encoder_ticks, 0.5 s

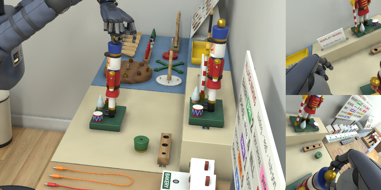R joints 129 -4 -103 72 103 -113 126, 504 24 364, 0 0 -100, 48 -88 0, 21, tips 15 26 124, 24 63 126, 6 61 125, -10 43 56, -22 42 51. L joints 132 54 -114 115 89 -62 70, 526 174 312, 1 -24 -97, -100 -4 0, 47, tips 15 -4 124, 15 -89 125, 6 -43 74, -10 -40 66, -22 -39 60. Torso joints 649. Base. Camera 668 -1728 953, -2 90 -42, 100 5 5
3518,1997,871,2867,3224,763,3487,21,15,26,124,24,63,126,6,61,125,-10,43,56,-22,42,51,3550,2657,756,3353,3057,1343,2843,47,15,-4,124,15,-89,125,6,-43,74,-10,-40,66,-22,-39,60,649,0,0,2048

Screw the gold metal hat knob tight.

3542,2051,877,2967,3189,859,3374,24,15,24,124,24,66,126,6,63,125,-10,43,56,-22,42,51,3551,2657,757,3353,3058,1342,2844,47,14,-4,124,15,-90,126,6,-43,74,-10,-40,66,-22,-39,60,649,0,0,2048
